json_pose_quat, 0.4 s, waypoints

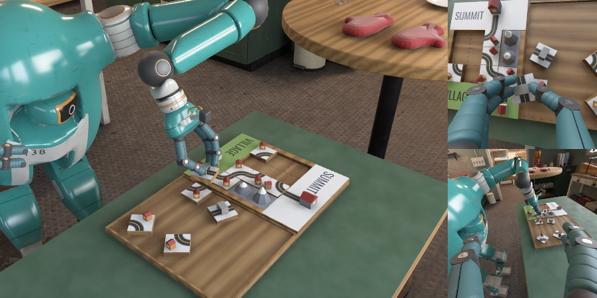R 384 -157 274, -10 94 -33, 99 9 -5, 126, tips 0 -75 146, 12 74 147, -12 74 147. L 452 218 86, 39 22 -89, 23 -96 -14, 19, tips 0 18 145, 12 -17 146, -12 -20 147. Base. Camera 1112 -282 679, -64 53 -55, 64 77 1
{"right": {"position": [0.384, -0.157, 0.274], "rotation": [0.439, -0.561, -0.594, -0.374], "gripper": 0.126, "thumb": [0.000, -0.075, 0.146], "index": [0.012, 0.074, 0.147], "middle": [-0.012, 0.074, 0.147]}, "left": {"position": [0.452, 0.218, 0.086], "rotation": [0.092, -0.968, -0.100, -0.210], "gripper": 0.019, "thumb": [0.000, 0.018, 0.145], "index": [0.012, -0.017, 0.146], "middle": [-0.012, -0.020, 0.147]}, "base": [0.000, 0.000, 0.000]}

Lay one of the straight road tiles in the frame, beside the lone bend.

{"right": {"position": [0.384, -0.158, 0.275]}, "left": {"position": [0.476, 0.372, 0.077], "rotation": [0.067, -0.973, 0.016, -0.221], "gripper": 0.004, "thumb": [0.000, 0.015, 0.144], "index": [0.012, -0.016, 0.146], "middle": [-0.012, -0.015, 0.146]}}
